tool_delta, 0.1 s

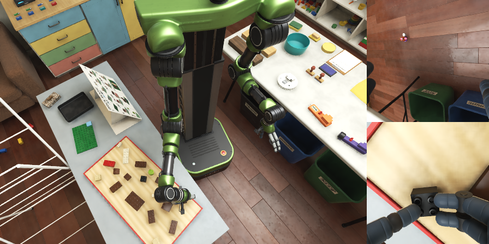R -47 1298 221, 2 100 1, -99 2 -15, 15, tips 0 -16 130, 12 15 130, -12 15 130. L 443 1234 524, 22 84 -50, -33 55 77, 126, tips 0 75 145, 12 -74 147, -12 -73 147. Base. Camera 2107, -3 88 47, 100 3 0

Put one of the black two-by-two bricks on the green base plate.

R500500500500500500485t500508495i500495497m500495497 L500500500 B500500500
